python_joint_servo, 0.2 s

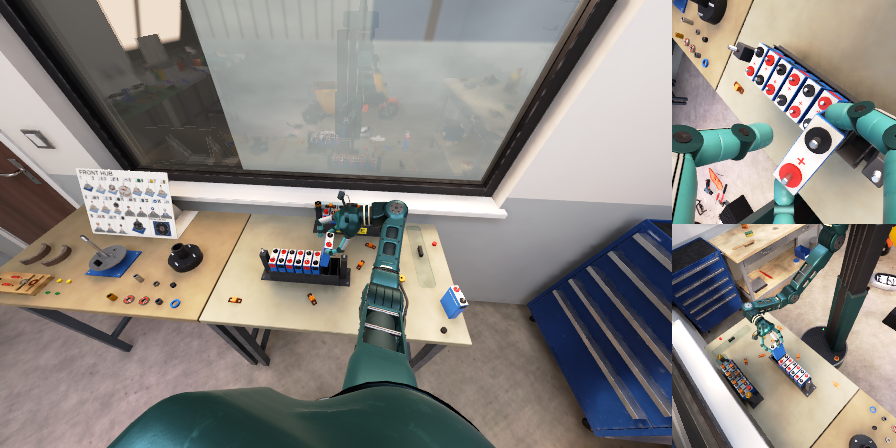R joints -19 44 62 86 -102 105, 475 349 1087, -33 59 -74, 36 -64 -67, 57, tips 0 -19 146, 39 23 152, -41 23 152. Torso joints 755. Base. Head 34 46. Camera 97 46 1651, 57 39 -72, 56 -83 0
arm.servo_j([-0.326, 0.772, 1.089, 1.494, -1.787, 1.841])
arm.gripper.move(0.057)
arm.move_thumb(0.000, -0.019, 0.146)
arm.move_index(0.039, 0.023, 0.152)
arm.move_middle(-0.041, 0.023, 0.152)
torso.move(0.755)
base.move(0.000, 0.000, 0.000)
head.move(0.599, 0.801)

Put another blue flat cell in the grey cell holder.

arm.servo_j([-0.328, 0.761, 1.026, 1.476, -1.778, 1.764])
arm.gripper.move(0.042)
arm.move_index(0.003, 0.002, 0.137)
arm.move_middle(-0.004, 0.002, 0.137)
